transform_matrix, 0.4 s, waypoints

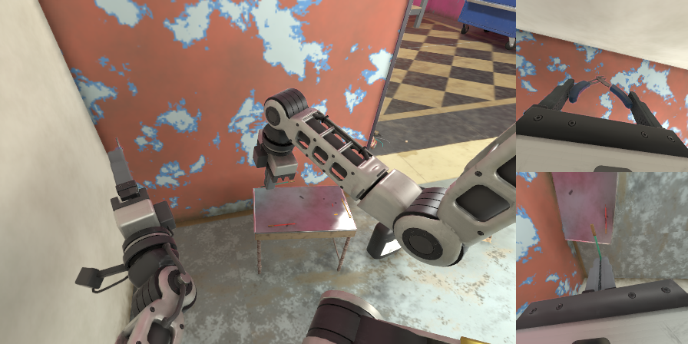R 422 -351 397, 18 -8 -98, -72 67 -18, 1. L 566 -113 531, 84 -50 20, -17 10 98, 97. Camera 202 77 838, 39 -66 -65, -87 -50 -1
right matrix: -0.672 -0.718 0.179 0.422 -0.738 0.671 -0.078 -0.351 -0.064 -0.185 -0.981 0.397; gripper: 0.001
left matrix: 0.513 -0.168 0.842 0.566 0.858 0.099 -0.503 -0.113 0.001 0.981 0.195 0.531; gripper: 0.097

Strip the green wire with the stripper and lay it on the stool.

right matrix: -0.563 -0.772 0.296 0.514 -0.823 0.556 -0.116 -0.284 -0.075 -0.309 -0.948 0.483; gripper: 0.000
left matrix: 0.513 -0.170 0.842 0.566 0.859 0.100 -0.503 -0.113 0.001 0.980 0.197 0.532; gripper: 0.096
